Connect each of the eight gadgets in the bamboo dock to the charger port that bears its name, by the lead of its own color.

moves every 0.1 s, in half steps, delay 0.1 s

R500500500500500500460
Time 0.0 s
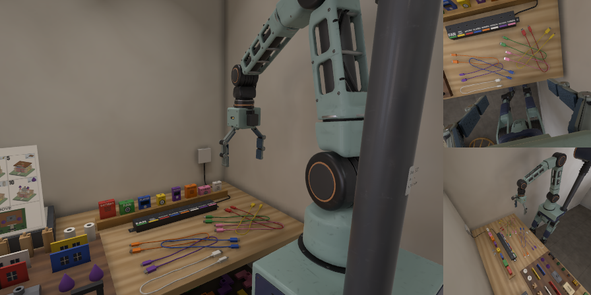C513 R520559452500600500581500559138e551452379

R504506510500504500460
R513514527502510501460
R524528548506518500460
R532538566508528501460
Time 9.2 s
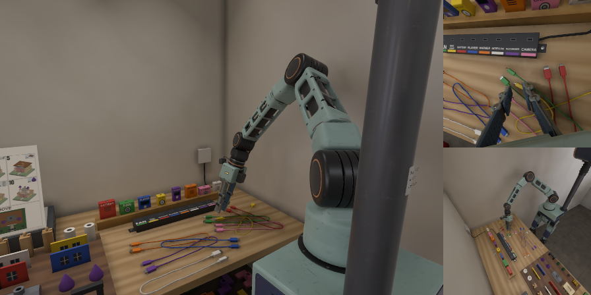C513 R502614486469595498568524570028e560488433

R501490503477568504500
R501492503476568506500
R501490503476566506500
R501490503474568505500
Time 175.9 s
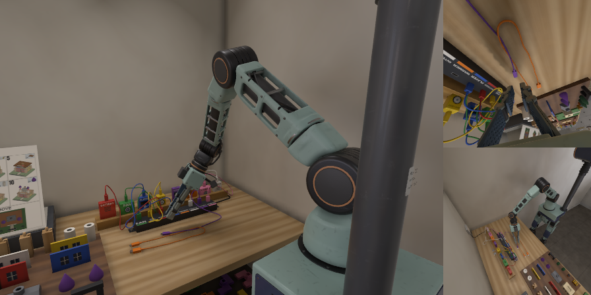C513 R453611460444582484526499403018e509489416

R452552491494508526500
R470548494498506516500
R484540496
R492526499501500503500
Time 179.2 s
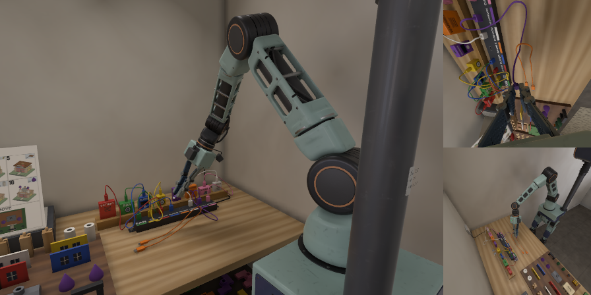C513 R466585465453588500565534432012e519468399

R523406572553454476500
R506432593553454476500
R484472610553452476500
R468510612552452478500
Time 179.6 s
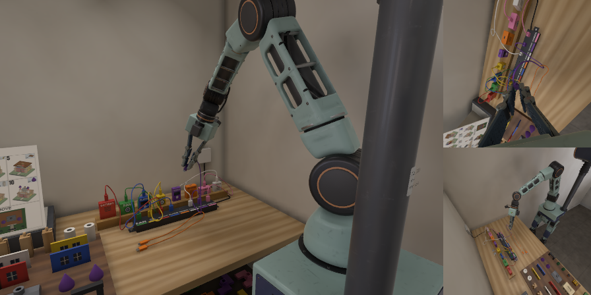C513 R471564482466591523590539480012e522464392

R456546605556452479500
R451572590556454479500
R452592571556454479500
R455598558552456482500
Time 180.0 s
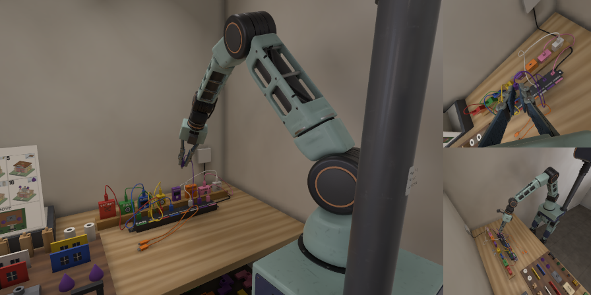C513 R461575504468583546594521526012e514474403

R465590544543464485500
R477568532530474488500
R485544516517486494500
R493530508507494499500
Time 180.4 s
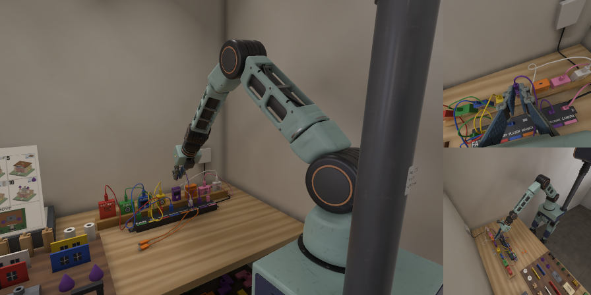C513 R455591512465573559586501551012e514482414

R499516504
R499508502
hold
hold
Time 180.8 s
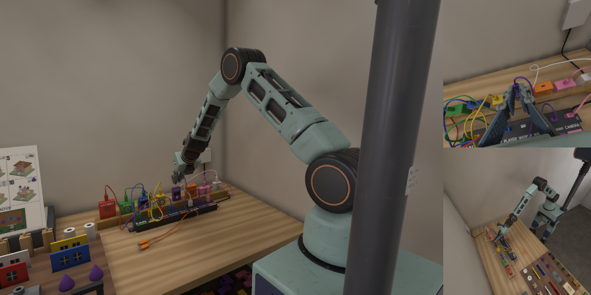C513 R454595513463571560585499553012e515485417

hold
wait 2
R501508498
R501516498
R501518498
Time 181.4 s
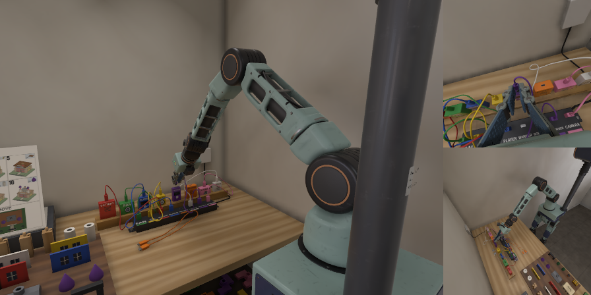C513 R454596513464571560585499553012e515486418

R501516498
R499516497
R501522498
hold
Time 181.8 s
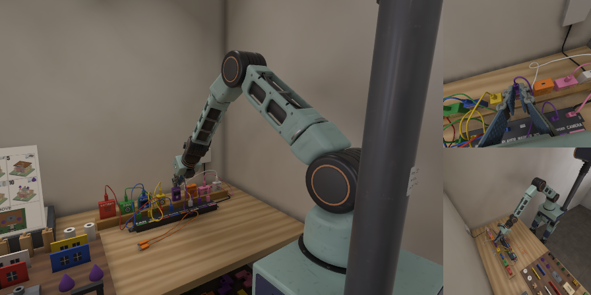C513 R454598513463570561585499553012e515487419

R501520498
hold
hold
R500506500
R499494502
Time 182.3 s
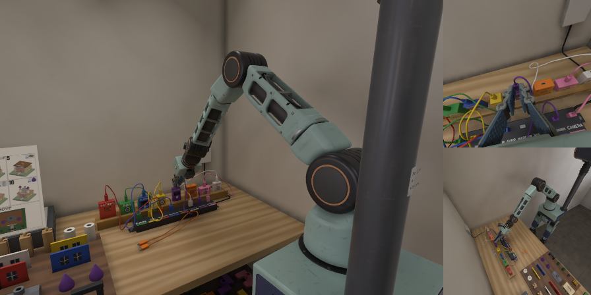C513 R454598513463570561585499553012e516487420

R499488504
R499486502
hold
hold
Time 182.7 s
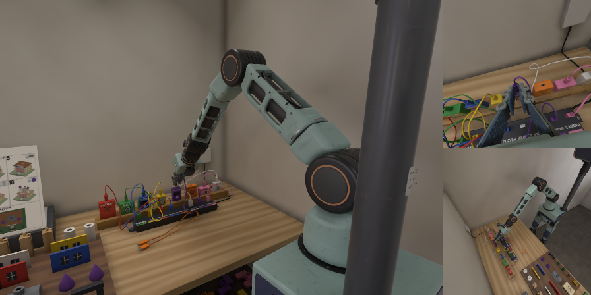C513 R454596513463571560585499553012e515486418

hold
hold
R500500500
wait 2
R500504500
R498508499498500499500
R498510499
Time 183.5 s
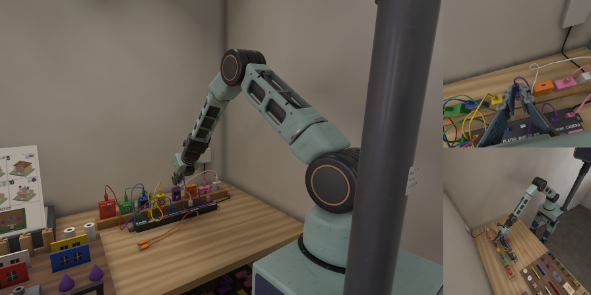C513 R454596513463571560585499553012e515486418

R500512500
R502516501
R503522499
R503522499
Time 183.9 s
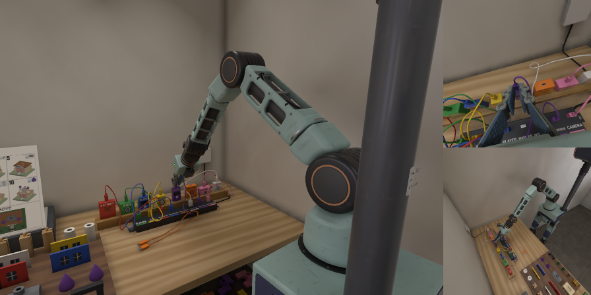C513 R454598513463571560585499553012e515487419

hold
hold
R500504500
R499492502
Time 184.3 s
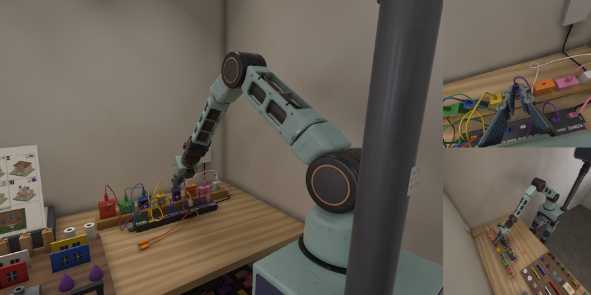C513 R454598513463570561585499553012e515487419

R499486504
R500484500
hold
hold
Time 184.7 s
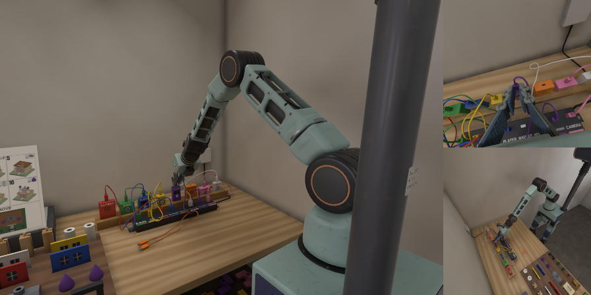C513 R454596513464572559585499553012e514486418

hold
hold
R500498500
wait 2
R500508500
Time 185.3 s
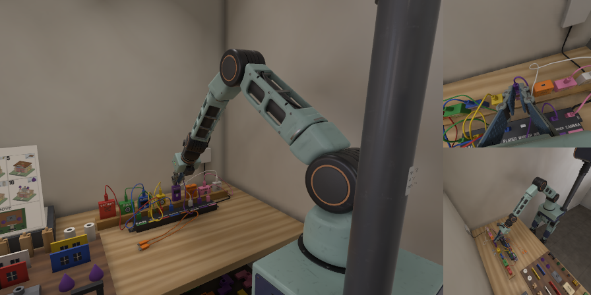C513 R454596513464572559585499553012e514486418

R500518500
R500524500
R503522499
R505532493
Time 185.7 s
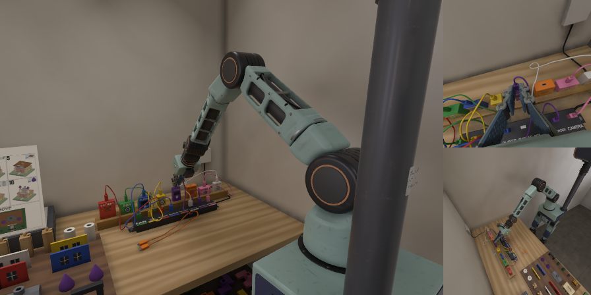C513 R454598513463571560585499553012e515487419

R505542493
R505542493
hold
hold
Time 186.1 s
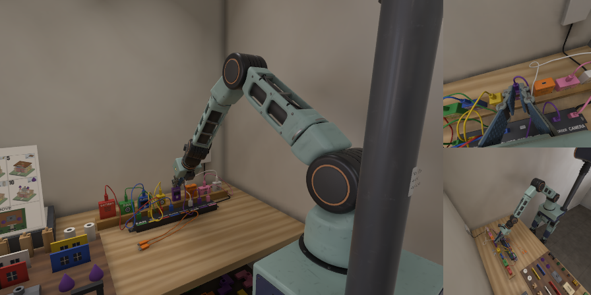C513 R454600513462569562585499553012e516489421

R500516500
R499502502491500494516
R499500504
R499498502
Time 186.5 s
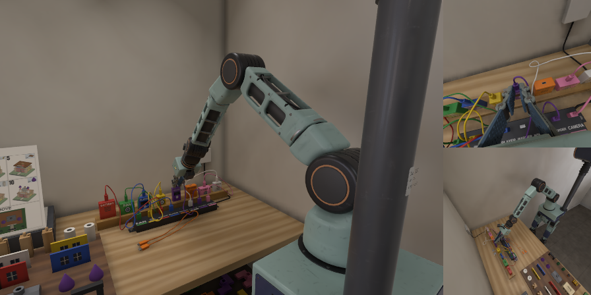C513 R454600513464572560585499553017e515488420

hold
hold
hold
R507486488
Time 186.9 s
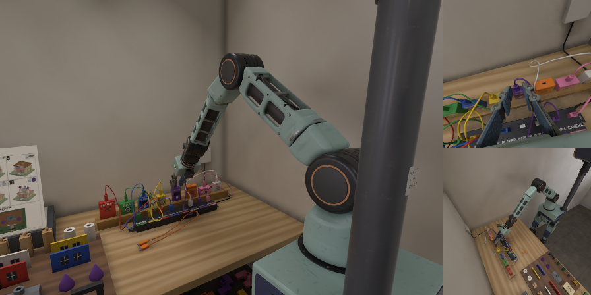C513 R454600513464572559585499553028e514488419

R514472475498502499500
R520456461487512501500
R518450449474524505500
R507450438463534507500
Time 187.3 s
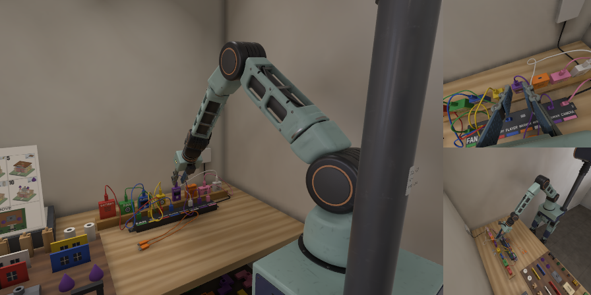C513 R457593507467575557588503548028e514482413

R497456428454542507500
R486466423451546509500
R480480421452546507500
R480496421452546507500
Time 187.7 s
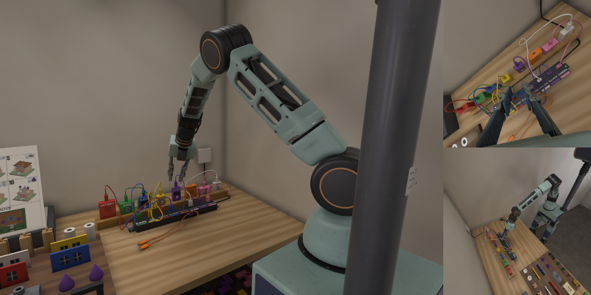C513 R456584490477591535597521510028e502478394

R476506419449546508500
R477514422449544508500e480520503
R477520424451544509500
R478530425451546509500
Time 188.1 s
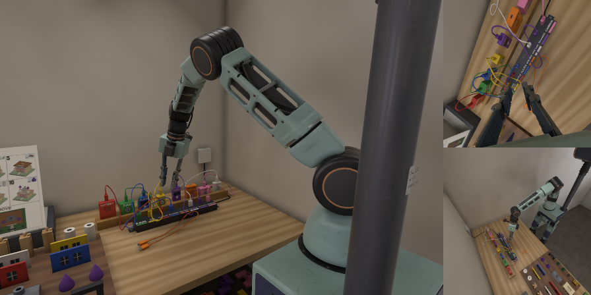C513 R451586473479597508592523469028e498481393

R480538427451546509500
R482546432451544509500
R484550438451542509500
R487552452458538507500
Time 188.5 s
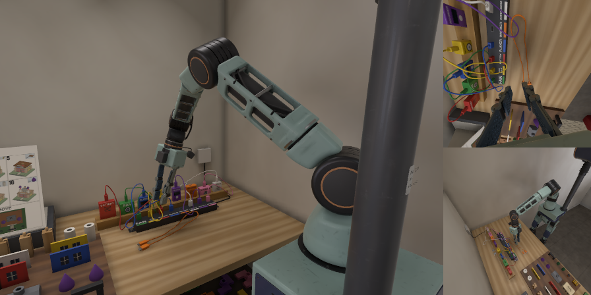C513 R447595458471594482574510434028e497487399

R491548468467530506500
R493538480479518504500
R497526492488510502500
R497514497
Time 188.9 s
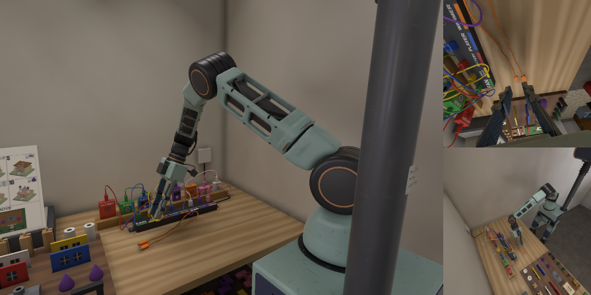C513 R445604453464589471562500422028e496492405

R500508500499502502500
hold
R500500500500500500500
hold
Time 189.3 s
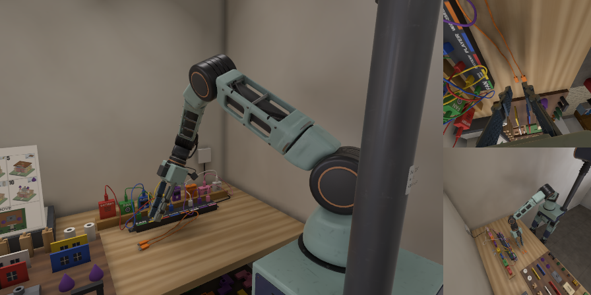C513 R445605453463588471562500421028e496492406

hold
R497516501495500507484
R492532503488498514500
R490544503484496519500
